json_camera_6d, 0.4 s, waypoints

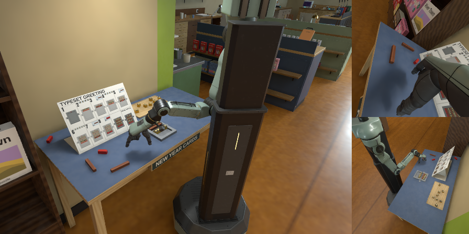R -208 149 1242, -8 76 64, -97 7 -21, 73, tips 19 -6 149, 19 119 150, 8 53 90, -13 49 79. Base. Camera 835, 4 -86 -51
{"arm": {"position": [-0.208, 0.149, 1.242], "rotation": [0.207, 0.645, -0.735, -0.975, 0.072, -0.211], "gripper": 0.073, "thumb": [0.019, -0.006, 0.149], "index": [0.019, 0.119, 0.150], "middle": [0.008, 0.053, 0.090], "ring": [-0.013, 0.049, 0.079]}, "base": [0.000, 0.000, 0.000]}

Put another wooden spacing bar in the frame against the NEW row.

{"arm": {"position": [-0.277, 0.210, 1.142], "rotation": [0.620, 0.439, -0.651, -0.782, 0.280, -0.556], "gripper": 0.074, "thumb": [0.019, -0.008, 0.149], "index": [0.019, 0.120, 0.150], "middle": [0.008, 0.052, 0.090], "ring": [-0.013, 0.049, 0.079]}, "base": [0.000, 0.000, 0.000]}
